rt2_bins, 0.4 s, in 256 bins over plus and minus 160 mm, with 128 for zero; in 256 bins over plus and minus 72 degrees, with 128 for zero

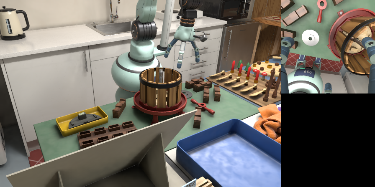R 385 -79 209, -2 -10 -100, -29 -95 10, 142, tips 0 -82 147, 71 41 147, -71 41 147. Base. Camera 1138 -778 576, -74 48 -47, 54 84 -1

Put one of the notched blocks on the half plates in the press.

0 93 189 100 130 128 206 0 128 128 128 128 128 128 128 128 128 128 128 128
